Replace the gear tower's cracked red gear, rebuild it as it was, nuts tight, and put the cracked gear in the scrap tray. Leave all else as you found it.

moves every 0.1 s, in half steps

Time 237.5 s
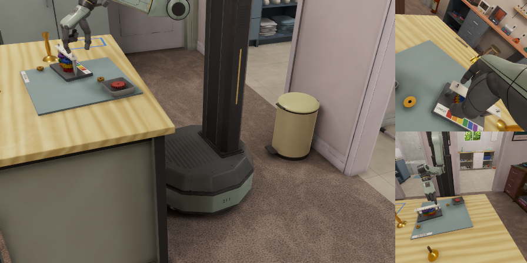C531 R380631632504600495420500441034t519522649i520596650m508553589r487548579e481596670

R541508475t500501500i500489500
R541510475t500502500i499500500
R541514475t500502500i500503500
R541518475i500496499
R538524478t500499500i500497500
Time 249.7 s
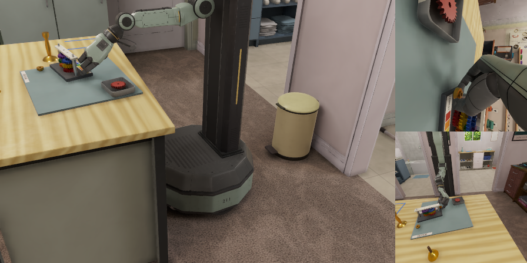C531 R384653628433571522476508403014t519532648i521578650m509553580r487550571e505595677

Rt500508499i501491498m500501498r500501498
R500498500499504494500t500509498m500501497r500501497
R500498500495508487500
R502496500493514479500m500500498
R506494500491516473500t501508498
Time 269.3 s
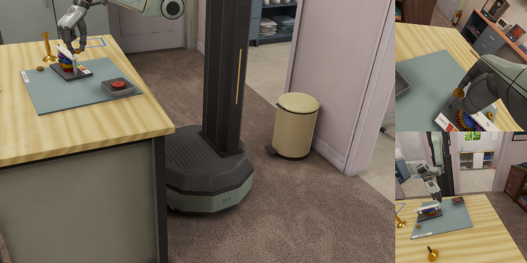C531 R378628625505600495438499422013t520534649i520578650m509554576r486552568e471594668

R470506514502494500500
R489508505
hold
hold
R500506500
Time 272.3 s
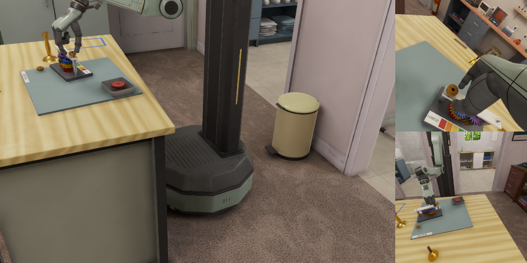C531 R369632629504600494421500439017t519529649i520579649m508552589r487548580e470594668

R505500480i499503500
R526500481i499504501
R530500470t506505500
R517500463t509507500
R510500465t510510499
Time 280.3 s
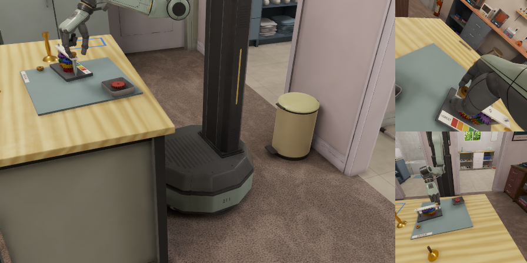C531 R378633627504600494421499438020t520531649i520587651m508552589r487548580e478595669

R482500542i499494499
R498498540i500491499
R505500521i501490499
R505500505i501489498
Ri501490498
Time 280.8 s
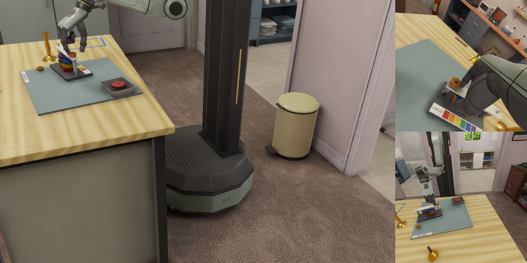C531 R375633634504600494420499439020t520530649i519586651m508552589r487548580e477595670

Ri501490498
Ri501490499
R506500499i501491499
hold
Ri501492498
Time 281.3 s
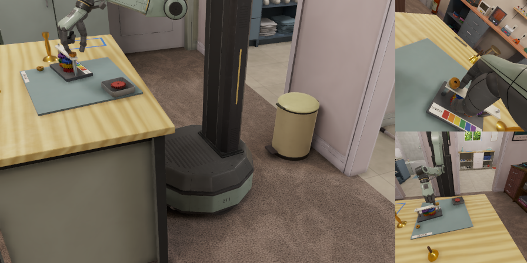C531 R375633634504600494420499440018t520530649i520582650m508552589r487548580e477595670

R500500494
R473500474i501493498
R447500452
R464500455i500499500
R504500476i499505501
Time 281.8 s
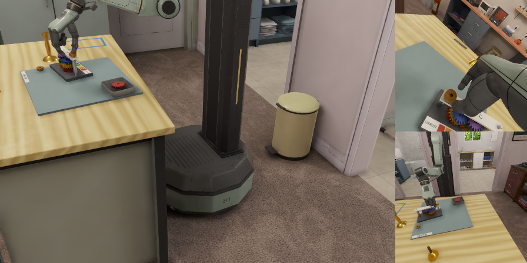C531 R368633627504600495421500439018t517527649i521575648m508552589r487548580e469594667

R526500479i499507502
R530500472t506504500i499506501
R518500465t509507500
R505500464t509509499
R520500499t506511498
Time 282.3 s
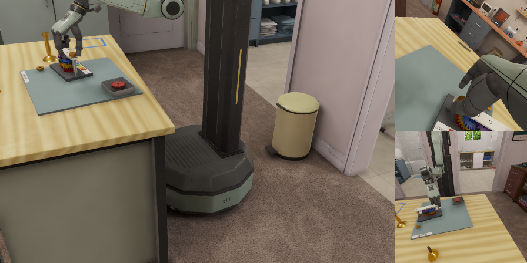C531 R373633621504600494421500439022t521526649i520582650m508553589r487548580e473594667

R545500538t502509498
R531500542t499501500
R500498523t497497501
R480502519
R476502529i500495499
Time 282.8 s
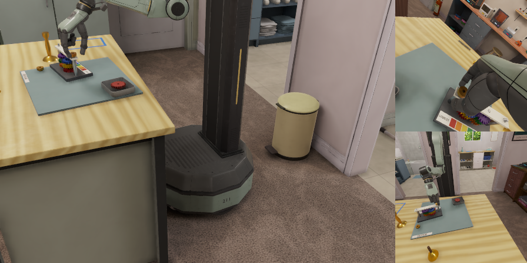C531 R377633627504600494421499439020t521531649i520587651m508553590r487548580e478595669

R488502536t499499500i500493499
R498500533i500492499
R475500500i500490499
R445500460i501490499
R461500458i500496499
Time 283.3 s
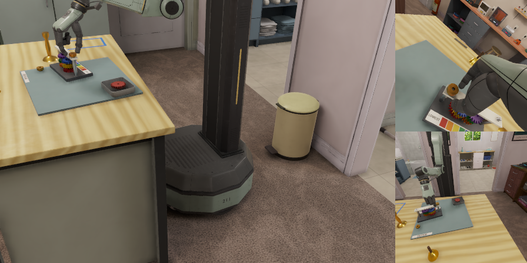C531 R371633631504600494421499439017t520530649i520581650m508552589r487548580e470594668

R502502477i500502500
R526500479
R530498472t505505500i499503501
R520500464t509507500
R507502463t509509499
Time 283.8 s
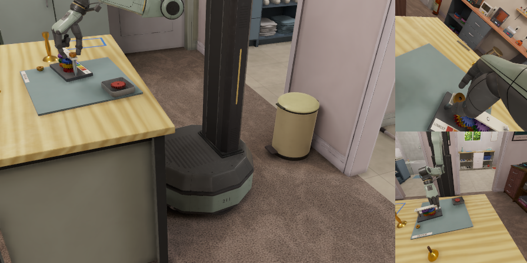C531 R373633623504600494421500439025t517523649i520582650m508552589r487548580e473594667

R520500499t506511499
R543500541t502509499
R532500544t499501500
R500498523t497497500
R480502518i500496499
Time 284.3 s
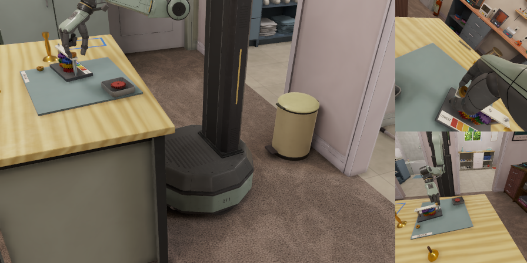C531 R378633626504600494421499439018t522533649i520587651m508552589r487548580e479596669

R476502527
R489500538i500493498
R501498537t499499500i500492498
R492500510i501491498
R477500481i501490498
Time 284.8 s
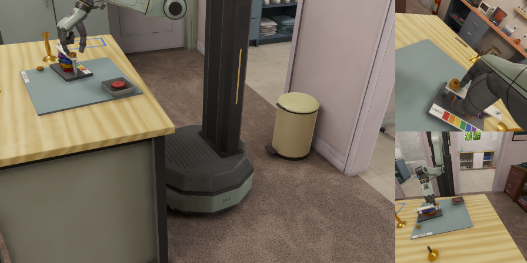C531 R374633633504600494421499439019t520530648i520584650m508552589r487548580e476595669

R485500467
R508500465
R515500480i499502501
R509498494i499504501
Ri499503501
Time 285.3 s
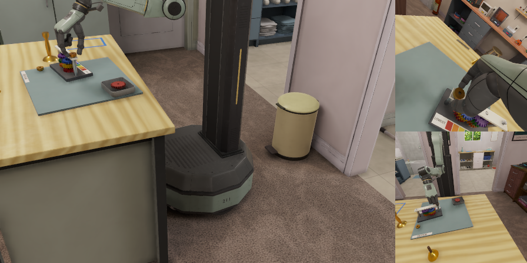C531 R374633627504600494421500439018t519530648i520581650m508552589r487548580e475595668

hold
hold
hold
Rt500503500i500497500
Rt500505500i501495500
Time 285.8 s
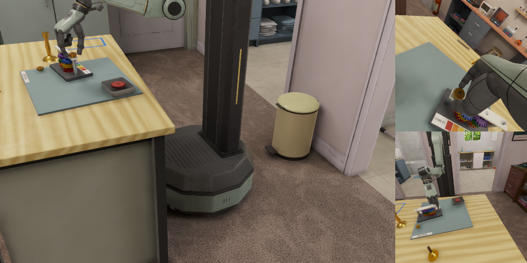C531 R374633627504600494421500439018t519530648i520582650m508552589r487548580e475595668

Ri501495500
Rt500504500i500499500
Rt500501499i500497499
Rt501508498i501490498m500500498r500500498
Rt501514496i502484495m500499496r500500496
Rt501517496i503482495
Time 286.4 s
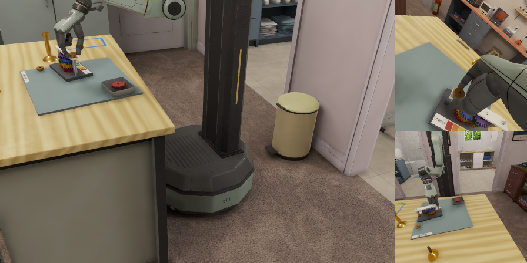C531 R374633627504600494421500439012t520534648i520578650m508552588r487549578e475595668

Ri503482495m500500496r500500496
Ri503483495m500500496r500500497
Rm500500496r500500497
Rm500500496r500501497
hold
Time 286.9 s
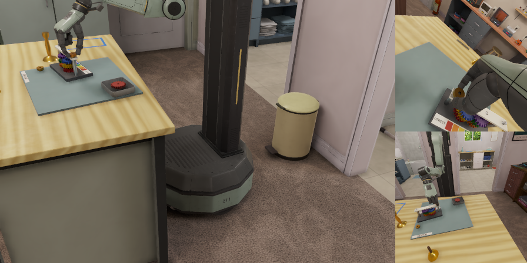C531 R374633627504600494421500439011t520535648i521578650m508552582r487549573e475595668

R500500500500506500500m500500496r500501497
R500500500500520500500
R500500500500530500500m500501497r500501497
R500500500500532500500
R500500502500532500500
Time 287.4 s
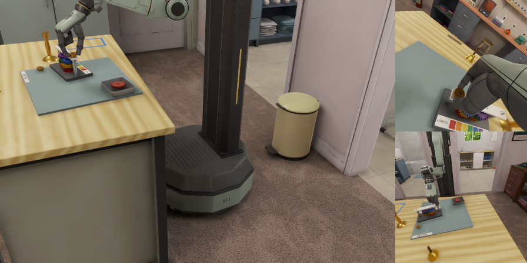C531 R374633627503600493412500453011t519535648i521578650m508553577r487550569e478595668

R500500502500532500500t503516495m500501499r500501499
R500500500502532500500
R502500500502532501500
R500498502500526502500
R500498502500514500500
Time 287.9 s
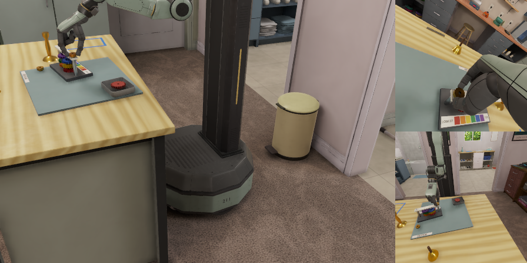C531 R374633627501600493401500484012t520535648i521578650m508554576r487551568e482596668

hold
hold
R500500500500498500500t502513497i501486496
Rt501505499i501495499
R500498500t500499500i500501500
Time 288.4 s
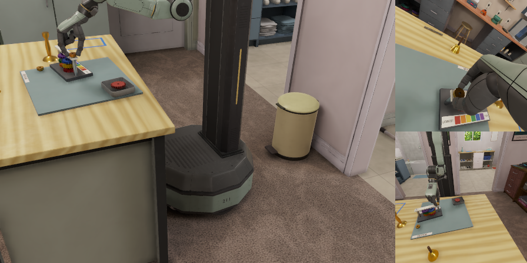C531 R374633627501600493401500485012t520534648i521578650m508554576r487551568e482596668

R502498500500498500500
R503498497500486500500t500499500i500501500
R504500493500474500500
R506500490500470500500t500498500i500501500
R506500492500468500500
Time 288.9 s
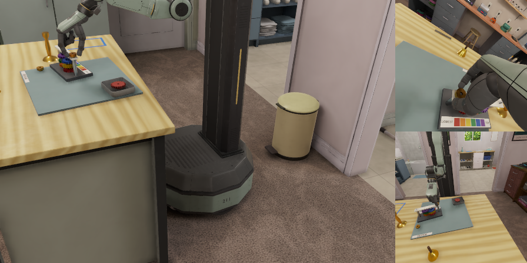C531 R375633625502600494405500469015t520533648i521581650m508554576r487551568e481596668

R504500493500468500500
R504500491500468498500t500499500m500499504r500499504
R506500490500468498500t500499500i499501499m500498508r500499506
R507498494498470500500i499501500m500498509r500499506
R515498509500482500500m499500507r500499507
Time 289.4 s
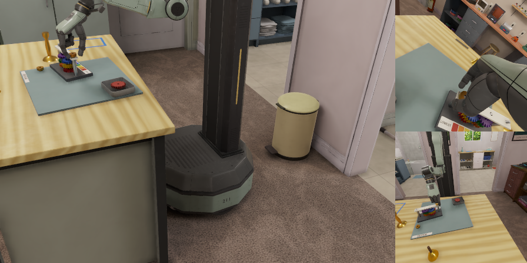C531 R376633623504600494419500442017t519531648i520582650m508552583r487550573e477595668

R518500522500494500500t500499500m500500503r500499506
R505500519m500500503r500498505
R487500514m500500503
R476502520
R479502530i499496499
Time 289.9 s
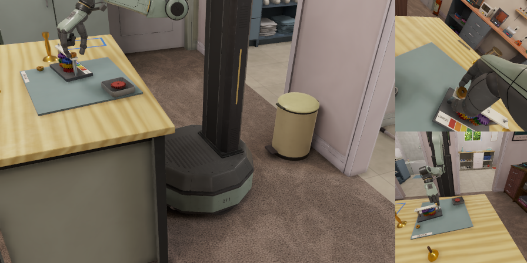C531 R376633627504600494421499439020t519530648i520587651m508552588r487548580e477595669

R491500537
R498500532i500493498
R472500495i500492498
R444500458i500492499
R465500459i500498500
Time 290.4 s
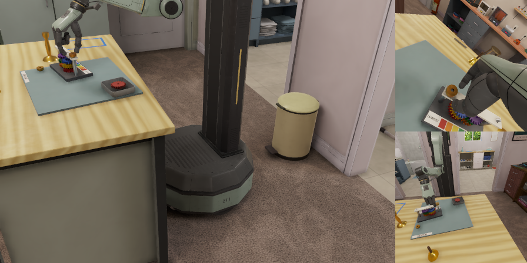C531 R368633629504600494420500439017t519530648i520580649m508552589r487548580e470594668

R505502478i499501501
R528498479i500503500
R530500470t507504501
R519502462t512504501i500501500
R512500464t514509500m500500501
